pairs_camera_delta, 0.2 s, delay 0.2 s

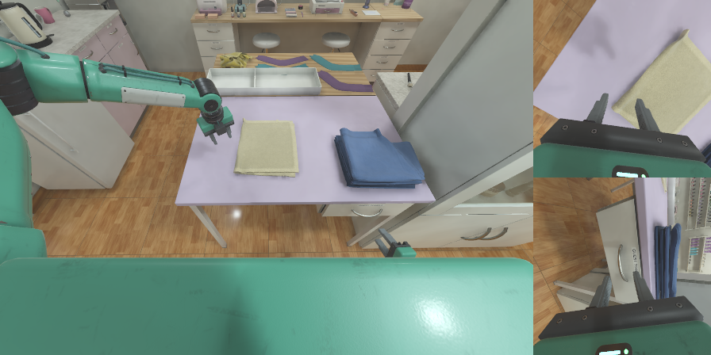R 412 215 680, -4 -47 88, -2 -88 -47, 40. L -172 -153 728, -1 37 93, 87 -46 19, 50. Base. Head 0 56. Camera 1490, 0 -55 -83

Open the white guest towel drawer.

R: position x=+14 y=+3 z=-3 rotation rx=-0.1 ry=+1.8 rz=+1.8 | L: position x=+0 y=+0 z=+0 rotation rx=+0.0 ry=+0.1 rz=+0.0 | base forward=+0 left=+0 turn_left=+0.0
